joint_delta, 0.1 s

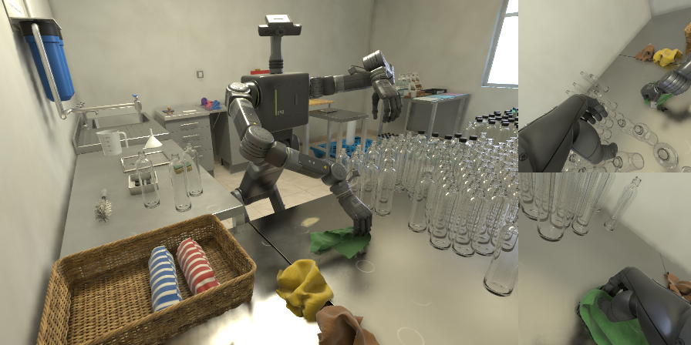R joints 69 22 -105 81 28 -52 92, 544 -60 23, 4 10 -99, 100 -3 3, 0, tips 18 45 122, 20 60 126, 3 57 125, -13 52 121, -28 54 109. L joints 99 52 -78 119 78 -77 46, 438 150 383, 0 0 -100, -92 39 0, 51, tips 15 -14 124, 21 -80 125, 4 -80 125, -13 -81 122, -27 -83 110. Torso joints 363. Base. Camera 1037 -816 604, -77 52 -38, 57 82 -4

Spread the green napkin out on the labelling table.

R498501501499497505500500t498494501i501497498m501502500r500507500l500507500 L500500500500500500500501t500500500i500500500m500500500r500500500l500500500 B500500500
